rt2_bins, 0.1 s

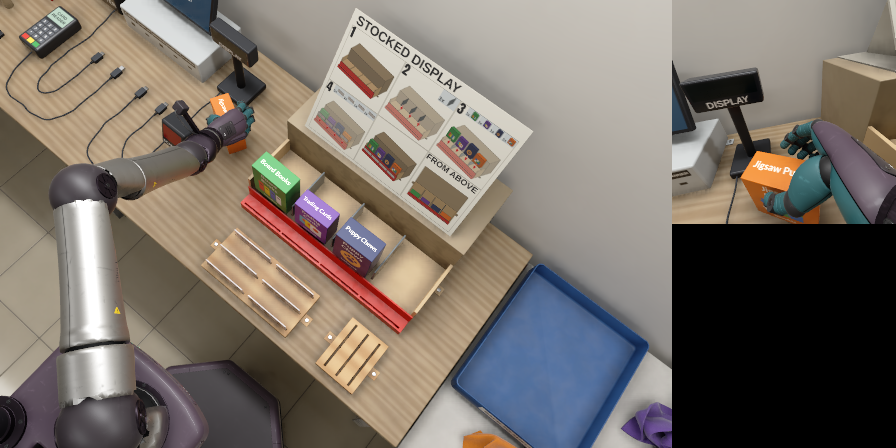R 694 400 115, 40 59 -70, 88 -47 11, 62, tips 15 8 124, 21 87 126, 4 85 126, -13 84 121, -28 86 110. Base. Camera 229 -214 1322, 31 17 -94, 61 -79 7

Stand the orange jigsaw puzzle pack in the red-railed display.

0 128 128 123 128 128 127 109 128 129 128 128 127 128 128 126 128 128 127 128 128 127 128 128 128 128
